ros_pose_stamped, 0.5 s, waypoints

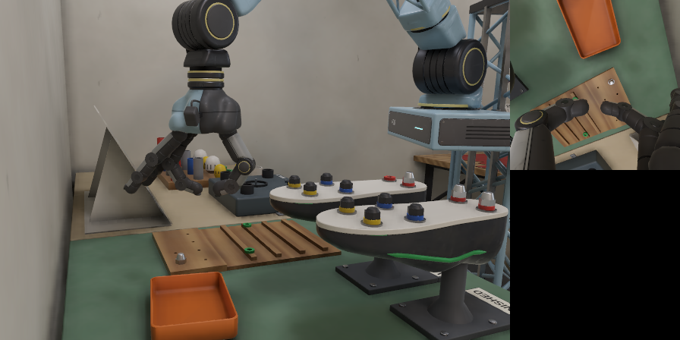R 626 438 142, -1 -1 -100, 99 -15 -1, 18, tips 0 -22 158, 30 124 157, 0 19 160, -30 124 157. Camera 526 1162 316, 2 -98 -18, -100 -3 1
pose: {position: {x: 0.6256, y: 0.4375, z: 0.1417}, orientation: {x: 0.758, y: 0.652, z: -0.006, w: 0.001}}
gripper: {position: 0.0177}
thumb: {thumb_x: 0.0000, thumb_y: -0.0219, thumb_z: 0.1581}
index: {index_x: 0.0303, index_y: 0.1244, index_z: 0.1569}
middle: {middle_x: 0.0000, middle_y: 0.0191, middle_z: 0.1601}
ring: {ring_x: -0.0303, ring_y: 0.1243, ring_z: 0.1573}

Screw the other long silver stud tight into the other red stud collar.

pose: {position: {x: 0.6760, y: 0.4342, z: 0.0510}, orientation: {x: 0.752, y: 0.659, z: -0.001, w: -0.001}}
thumb: {thumb_x: 0.0000, thumb_y: -0.0220, thumb_z: 0.1580}
index: {index_x: 0.0303, index_y: 0.1245, index_z: 0.1568}
ring: {ring_x: -0.0303, ring_y: 0.1245, ring_z: 0.1572}
